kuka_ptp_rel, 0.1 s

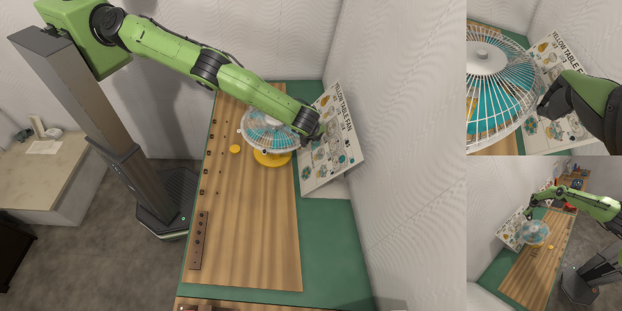R joints -55 87 34 51 98, 241 -754 211, -3 5 -100, 98 -19 -4, 0, tips 16 36 125, 16 57 125, 6 45 63, -10 43 55. Torso joints 865. Base. Camera -347 -897 887, 47 39 -79, 57 -82 -7

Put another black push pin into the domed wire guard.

PTP_REL {A1 -0.01, A2 -0.01, A3 -0.01, A4 0.22, A5 -0.27}
